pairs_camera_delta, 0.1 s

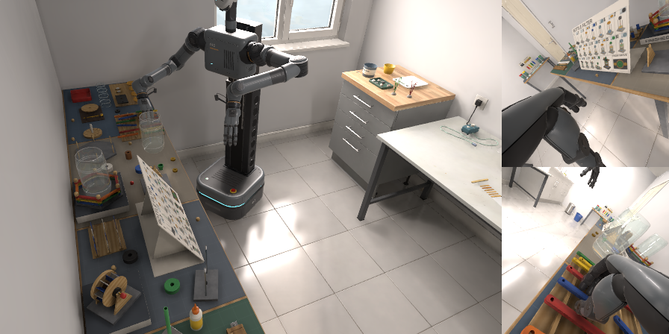R -608 -277 2154, 0 87 49, 42 44 -79, 18, tips 17 30 124, 25 64 125, 6 64 124, -13 40 67. L -107 -150 1738, -5 79 61, 4 -60 80, 96, tips 17 13 122, 29 -106 123, 6 -107 125, -18 -107 121. Base. Camera 1143, 6 -79 -61

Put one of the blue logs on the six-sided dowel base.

R: position x=+0 y=+1 z=+1 grip=-9 thumb thumb_x=+0 thumb_y=+5 thumb_z=+0 index index_x=-1 index_y=-6 index_z=+0 middle middle_x=+0 middle_y=-5 middle_z=+0 ring ring_x=+0 ring_y=+0 ring_z=+1 | L: position x=+0 y=+0 z=+0 | base forward=+0 left=+0 turn_left=+0.0
